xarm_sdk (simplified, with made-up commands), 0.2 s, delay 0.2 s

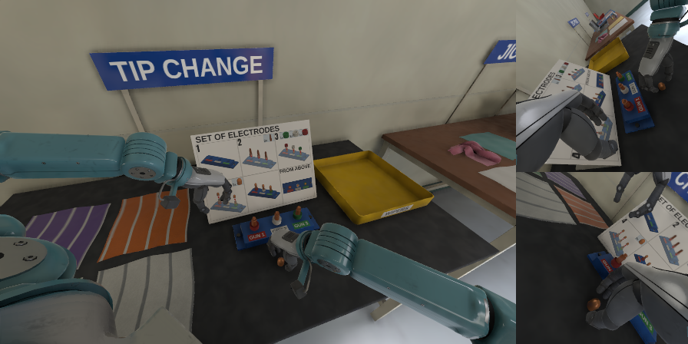R 392 120 29, 0 0 -100, 38 93 0, 37, tips 15 21 125, 21 73 126, 4 73 126. L 372 319 157, 0 0 -100, -95 31 0, 40, tips 15 -20 124, 21 -74 125, 4 -74 125. Base. Head 31 39. Camera 145 45 543, 66 41 -63, 52 -85 0
right.set_servo_cartesian([392.5, 119.5, 29.0, -179.9, 0.0, 157.7])
right.set_gripper_position(330)
right.move_thumb(15.0, 20.6, 124.9)
right.move_index(20.9, 72.9, 125.7)
right.move_middle(3.7, 72.8, 125.8)
left.set_servo_cartesian([371.9, 319.3, 157.5, -179.8, 0.1, -108.0])
left.set_gripper_position(351)
left.move_thumb(14.8, -19.5, 123.9)
left.move_index(20.7, -73.9, 125.3)
left.move_middle(4.4, -74.4, 124.9)
base.move(0.0, 0.0, 0.0)
head.move(31.5, 39.0)

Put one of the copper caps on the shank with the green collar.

right.set_servo_cartesian([392.3, 119.6, 16.9, -179.9, 0.0, 157.8])
right.set_gripper_position(329)
right.move_thumb(14.9, 20.8, 124.9)
left.set_servo_cartesian([371.9, 319.3, 157.5, -179.8, 0.1, -107.9])
left.set_gripper_position(353)
left.move_thumb(15.0, -19.5, 123.9)
base.move(-0.1, -0.2, 0.0)
